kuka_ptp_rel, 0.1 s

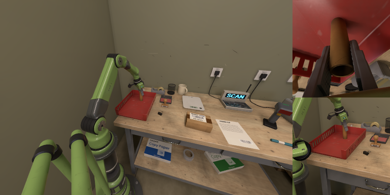R joints -42 40 82 -28 55 36, 413 321 67, 26 0 -97, 0 100 0, 29. Camera 45 -402 511, 43 75 -51, 87 -50 0

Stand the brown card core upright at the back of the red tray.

PTP_REL {A1 0.00, A2 -0.18, A3 0.23, A4 0.02, A5 -0.07, A6 0.04}
GRIP(50.3)
